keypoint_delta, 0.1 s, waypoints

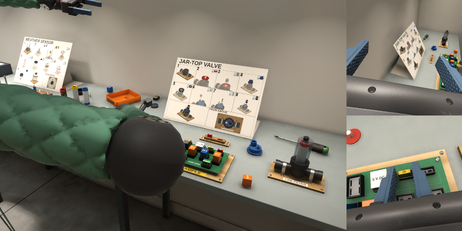R -81 526 922, 35 64 68, 89 0 -45, 26. L -345 95 1238, 98 16 -11, -14 21 -97, 110. Base. Camera 577, 0 44 90, 100 -1 0

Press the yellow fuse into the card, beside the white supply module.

R500499500500502500499502500 L500500500501501500501501500 B500500500
